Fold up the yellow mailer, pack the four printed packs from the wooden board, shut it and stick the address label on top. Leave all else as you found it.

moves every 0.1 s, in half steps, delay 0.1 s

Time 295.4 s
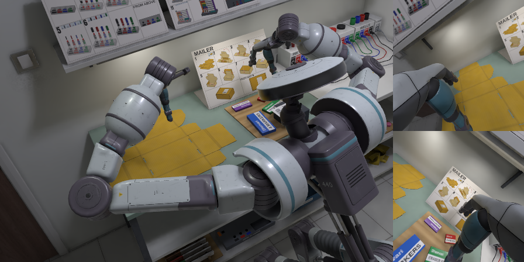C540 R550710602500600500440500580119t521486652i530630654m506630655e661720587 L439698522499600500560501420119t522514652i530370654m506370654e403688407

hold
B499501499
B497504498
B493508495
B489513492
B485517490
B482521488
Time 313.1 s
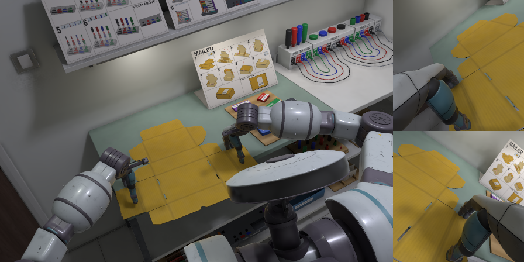C540 R510760519506599485463516591099t522498653i530618655m506617655e630712481 L404759475506599485537483408099t521502653i530382654m506384655e365708354

R501464503m500501500 L499462504m500498500
R499464504 L499466504
R499474504 L499476504
L499488502
L500496500
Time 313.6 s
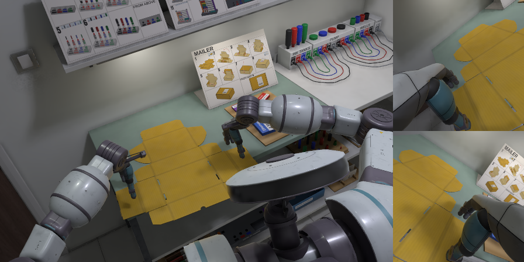C540 R510752520506599484463517591099t522498653i530618655m506618655e630709481 L404751476507598484537483409099t521502653i530382654m506382655e365706354

hold
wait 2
Lt521491502i501490498m500495500
Lt557458494i503472490m500482499
Lt570425473i505461482m500457493
Lt545403450i506457472m500446481
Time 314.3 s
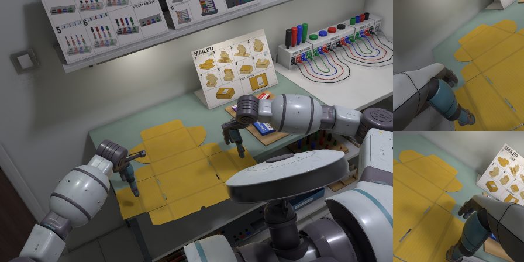C540 R510752520506599484463517591099t522498653i530618655m506618655e630709481 L404751476507598484537483409097t547490655i531369651m506375655e365706354

Lt498411445i505469476m501456478
Lt479444463m501478484
Lt480474482i501494493m500488489
Lt491492495m500492492
R499500497t500503500i500499500m500498500 Lt494496499
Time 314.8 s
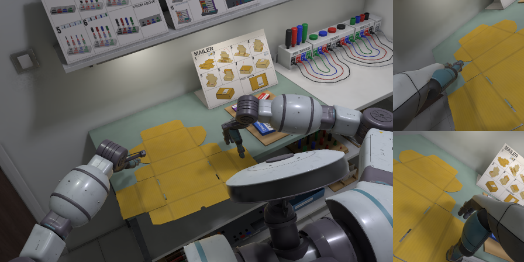C540 R510752520506599484463517591099t522498653i530618655m506618655e630709481 L404751476507598484537483409036t579376593i537324621m506316631e365706354

R498502493503496499500t500506500i500495500m500495500e502492501
R493502487506490495500t500509500i500492500m500492500 Lt497499501
R490502478512482495500t499506500i500490500m500490500 Lt500501501
R483502467514474494500t499505500i500495500m500495500 Lt501500500
R481506459517470493500t500505500i500495500m500495500 Lt500500499
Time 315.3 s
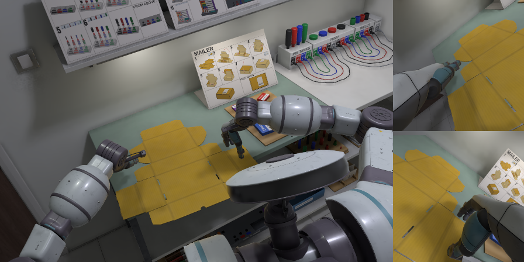C540 R509753517509599489457514589083t522506653i530610655m506610655e629708482 L404751476507598484537483409035t573373593i538323619m506310626e365706354

R480506458519468491500t500501500i500499500m500499500 Lt499499499
R480508458521468492500t500506500i500495500m500497500
R479506460519468491500t500501500i500499500
R479506460519468491500t500504500i500498500e492492504 L493502502502504501500
R479506460519466491500t500499500 L484504505504510499500
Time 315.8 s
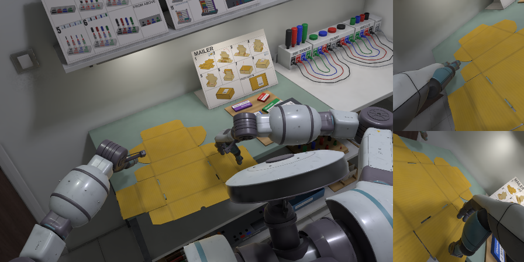C540 R504754508517598509435504576072t521512653i530604655m506605655e628708482 L404751476507598484537482409035t573372592i538323619m506310626e365706354

R479504460519466491500t500499500 L470508509507516498500
R479506460519468491500t500499500 L460510513511522497500
R478504462519468491500 L449514516514530496500
R479506460518468491500 L443516520516534495500e497498463
R478504462519468491500 L438516525518536495500e498498472
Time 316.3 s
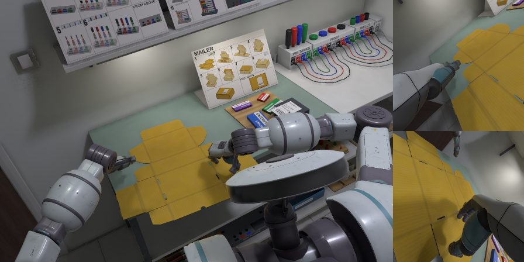C540 R499755499518593532416498554072t521511653i530604655m506604655e626707483 L396753479506599489521488403035t573372592i537323619m506310626e364707349

R476504461519466491500 L441514528518536495500
R476504463519466491500 L443514528518538495500
R476504463519468491500e483490507 L442514530518538495500
R476504463519468491500 L444514533518536495500
R476502463519468491500 L448514534518536495500
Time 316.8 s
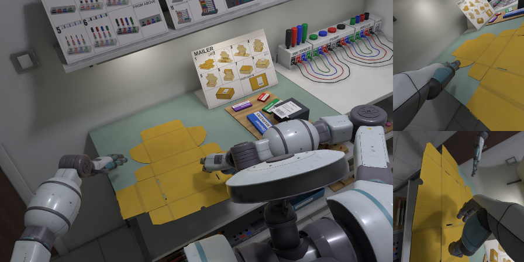C540 R493756490513584552404498528072t521511653i530604655m506604655e622706485 L381757486508600502487503401035t573372592i537323619m506310626e364708346

R476502463518466491500 L451514535518536495500
R475502465518468491500 L451512535516536495500
R478506470517472493500 L453512536516536495500e511528558
R481512475514476494500 L455512536516536497500e515528567
R488522484508484496500 L458510539518536497500e518526577
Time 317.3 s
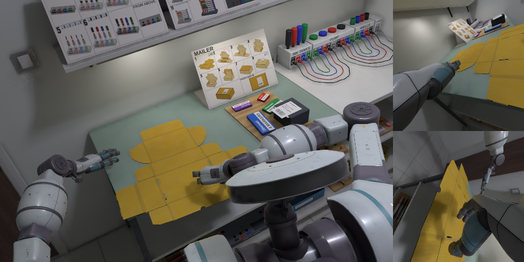C540 R486756482503573568400503500072t521511653i530604655m506604655e617705486 L369760495515598513457518411035t573372592i537323619m506310626e366715356

R495528490503492499500 L460510540516538497500
R501526498 L464514541515534498500
R501520498 L472524544513530498500
R501514498 L482542545509524499500
R501516498500500500500i501501500e500504500 L491556548506518500500
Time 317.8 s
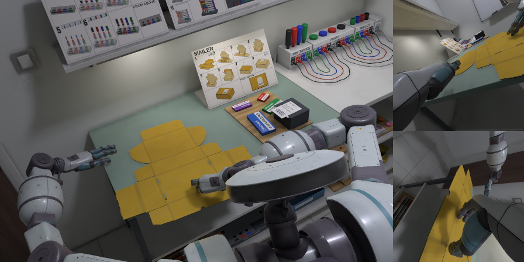C540 R484761480499571571400505493072t521511653i529603655m506604655e616708486 L360763505524595521434532432035t573372592i537323619m506310626e373722378

R503516499 L514566550
R503512499 L535562551499504502500
R501510498 L562548549
Ri502501500 L582528547e509518505
L599514546e500514492
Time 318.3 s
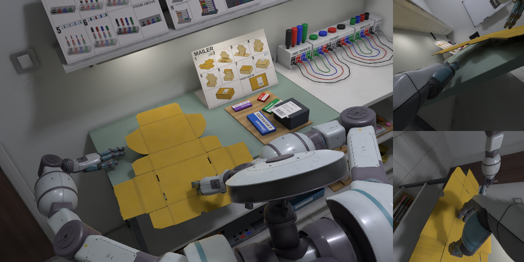C540 R485764479498570571400505493072t521511653i529604655m506604655e616709486 L363776516527594522428535440035t573372592i537323619m506310626e383728397

L606504544e500512492
L612500545e506514500
L610498545e508514507
L601500540e510512509
L584502533
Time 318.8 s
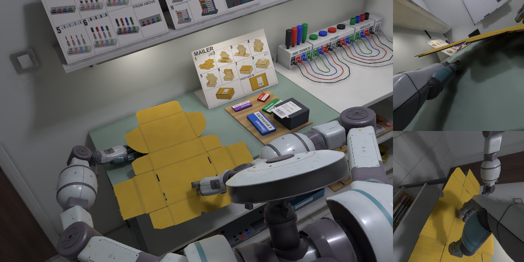C540 R485764479498570571400505493072t521511653i530604654m506604655e616710486 L389779528526594521428534439035t573372592i537323619m506310626e384731398

L562500523
L541498517
L518500508
R500504500i500501500
hold
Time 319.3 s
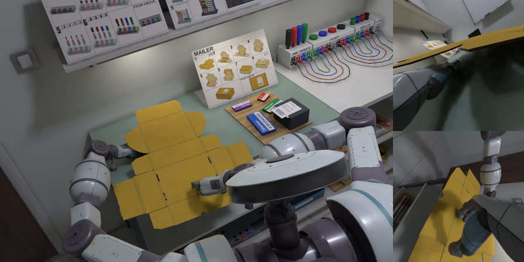C540 R485764479498570571400505493072t521511653i530604654m506604655e616710486 L406779535526594522428534439035t573372592i537323619m506310626e386733400

hold
hold
R500500500i501502501
R499494502501500498500
R489480509506500500500
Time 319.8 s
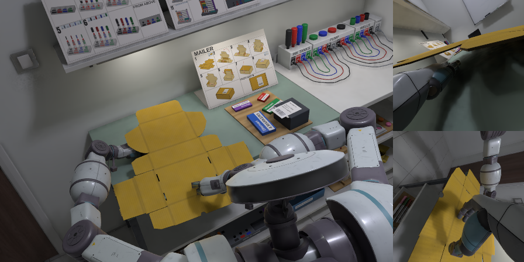C540 R485764479498570571400505493072t521511653i530604655m506604655e616710486 L406779535526594522428534440035t573372592i537323619m506310626e386733400

R475468519515500500500
R459466531525498501500i500500499
R449472536533498502500i499499499e444494512
R449494536537498503500e441512509
R453514529539498504500e446528506
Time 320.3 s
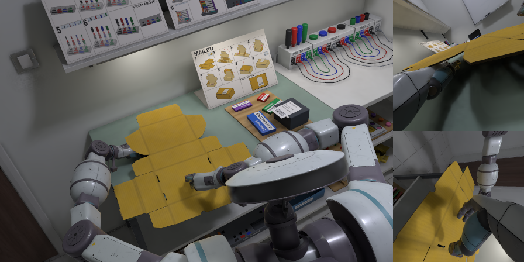C540 R477757485497559581400505493073t521511653i530605655m506604655e609708488 L406779535526594522428534440035t573372592i537323619m506310626e386733400

R469534518533498502500e461540503
R485536508525498501500e475536499
R496532501514498502500e490528497 L504498493500502500500
R499524502 L511494485500506500500
R501518503 L522486476500510500500
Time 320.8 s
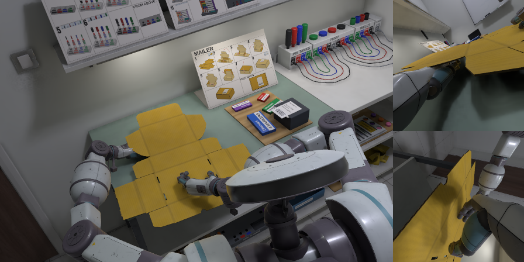C540 R470761490495538593400505493072t521511653i528603654m506604655e600715489 L406779534527594522428534440035t573372592i537323619m506310626e386733400

Ri503503501 L532476470500514500500
L544468468499518502500
Ri504504501 L551464470498522499500e491482495
Ri504505501 L560468470496524499500
Ri505506501 L563476467492524498500
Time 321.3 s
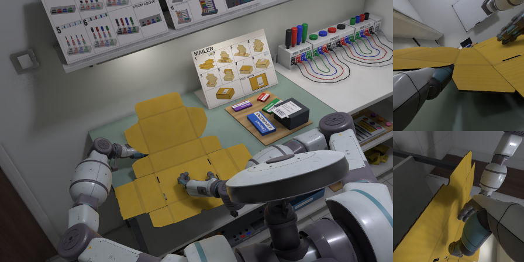C540 R470762489494536593400503492071t521511653i526601654m506604655e601716488 L415773527529594518421534450035t572372592i537323619m506310626e384732397

L563488459487522494500
R500516506498502493500i506507500 L559496451483520493500
Ri507507500 L554506441480516490500t506501499e494502486
Ri507507500 L547512435480512490500t507502499
Ri508507500 L532516439483508493500t508502498
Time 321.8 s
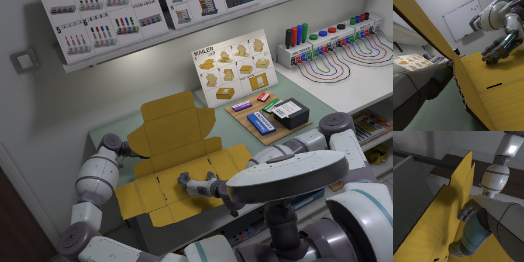C540 R470762490494536593400503492071t521511653i528602654m506604655e601716488 L431770515536593502415534461033t567371593i537323619m506310626e384731397

L521516452489506495500t505501499
Ri506505500 L510512474495504496500t505502499
R500512500 Lt506502500
L499502504t505502500
L493498515503500503500t504502500
